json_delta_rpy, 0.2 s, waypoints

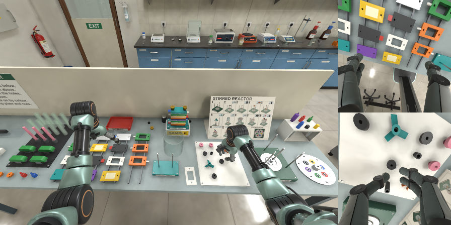R 485 -426 62, 7 -5 -100, 98 21 6, 20, tips 0 -19 145, 12 18 146, -12 18 146. L 603 218 203, 0 0 -100, 0 -100 0, 126, tips 0 75 145, 12 -74 147, -12 -74 147. Base. Head -12 42. Camera 136 -19 795, 72 -16 -67, -21 -98 0

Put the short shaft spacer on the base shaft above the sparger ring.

{"right": {"position": {"x": 39.8, "y": 31.3, "z": -8.4}, "rotation": {"roll": 2.5, "pitch": 0.3, "yaw": -11.5}, "thumb": {"thumb_x": 0.0, "thumb_y": 0.4, "thumb_z": 0.0}, "index": {"index_x": 0.0, "index_y": 0.9, "index_z": 0.1}}, "left": {"position": {"x": -0.1, "y": -0.3, "z": 0.0}, "rotation": {"roll": 0.1, "pitch": 0.3, "yaw": 0.0}}, "base": {"forward": 0.3, "left": 0.4, "turn_left": 0.0}}
